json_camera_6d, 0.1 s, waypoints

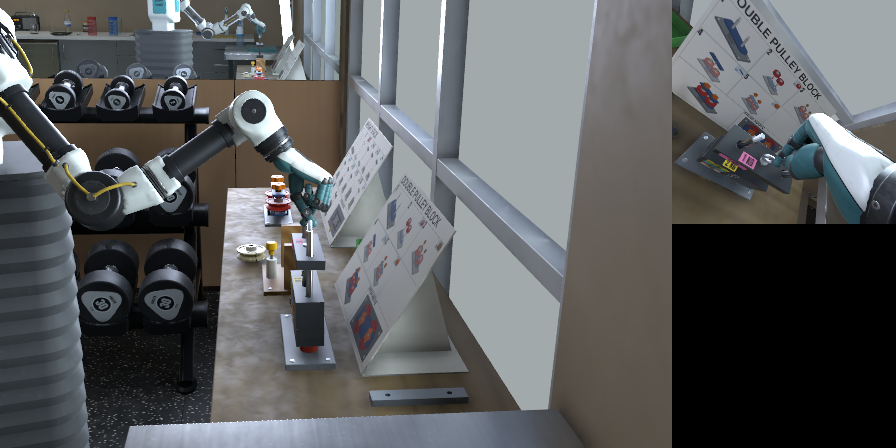R -47 -2 1424, -1 99 13, 99 -1 10, 0, tips 9 52 119, 19 36 120, 7 45 63, -10 43 56, -22 42 51. Base. Camera 661, 2 -95 -30
{"arm": {"position": [-0.047, -0.002, 1.424], "rotation": [-0.104, -0.132, 0.986, 0.995, -0.006, 0.104], "gripper": 0.000, "thumb": [0.009, 0.052, 0.119], "index": [0.019, 0.036, 0.120], "middle": [0.007, 0.045, 0.063], "ring": [-0.010, 0.043, 0.056], "little": [-0.022, 0.042, 0.051]}, "base": [0.000, 0.000, 0.000]}

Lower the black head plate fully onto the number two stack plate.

{"arm": {"position": [-0.048, -0.002, 1.424], "rotation": [-0.104, -0.133, 0.986, 0.994, -0.005, 0.105], "gripper": 0.000, "thumb": [0.018, 0.068, 0.111], "index": [0.023, 0.023, 0.111], "middle": [0.007, 0.045, 0.063], "ring": [-0.011, 0.042, 0.056], "little": [-0.021, 0.041, 0.051]}, "base": [0.000, 0.000, 0.001]}
